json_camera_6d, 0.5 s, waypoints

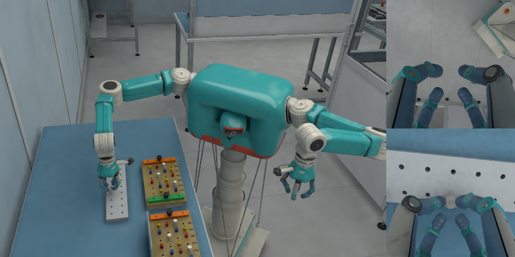R -325 226 1401, -3 82 56, -47 48 -74, 22, tips 0 -18 123, 17 0 123, 0 18 123, -17 0 123. L 330 205 1146, -4 83 56, -89 -28 36, 32, tips 0 22 123, 22 0 123, 0 -23 124, -23 0 123. Base. Camera 1045, 4 -83 -56
{"right": {"position": [-0.325, 0.226, 1.401], "rotation": [0.880, 0.291, -0.375, -0.474, 0.484, -0.735], "gripper": 0.022, "thumb": [0.000, -0.018, 0.123], "index": [0.017, 0.000, 0.123], "middle": [0.000, 0.018, 0.123], "ring": [-0.017, 0.000, 0.123]}, "left": {"position": [0.330, 0.205, 1.146], "rotation": [-0.455, 0.481, -0.749, -0.889, -0.281, 0.360], "gripper": 0.032, "thumb": [0.000, 0.022, 0.123], "index": [0.022, 0.000, 0.123], "middle": [0.000, -0.023, 0.124], "ring": [-0.023, 0.000, 0.123]}, "base": [0.000, 0.000, 0.000]}

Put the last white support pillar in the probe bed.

{"right": {"position": [-0.326, 0.242, 1.412], "rotation": [0.880, 0.293, -0.374, -0.474, 0.485, -0.735], "gripper": 0.022, "thumb": [0.000, -0.017, 0.123], "index": [0.017, 0.000, 0.123], "middle": [0.000, 0.017, 0.123], "ring": [-0.018, 0.000, 0.123]}, "left": {"position": [0.330, 0.205, 1.146], "rotation": [-0.455, 0.481, -0.749, -0.889, -0.281, 0.360], "gripper": 0.032, "thumb": [0.000, 0.023, 0.123], "index": [0.022, 0.000, 0.123], "middle": [0.000, -0.023, 0.123], "ring": [-0.023, 0.000, 0.123]}, "base": [0.000, 0.000, 0.000]}
